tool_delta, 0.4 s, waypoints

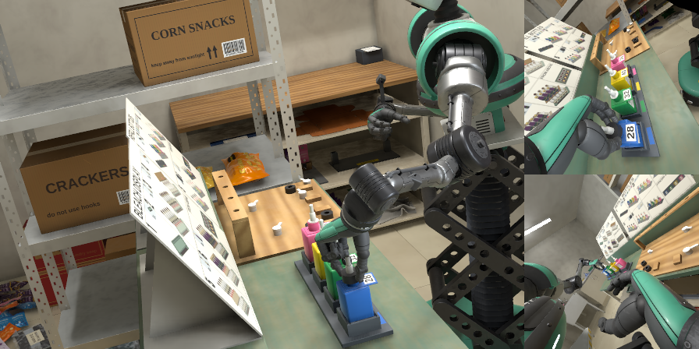R 287 523 1658, 45 1 -89, -89 1 -45, 51, tips 15 14 124, 24 80 126, 6 80 125, -10 40 66, -21 39 60. L 65 578 998, -1 100 0, 54 0 -84, 24, tips 14 -25 124, 24 -63 125, 5 -67 125, -10 -43 56, -22 -42 51. Base. Camera 707, -6 34 94, 99 17 0

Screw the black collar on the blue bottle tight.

R500500501500500500499t500500500i500500500m499499500r500500500l500500500 L501499503499500467507t500505500i500495500m500496500r500500500l501500500 B500500500
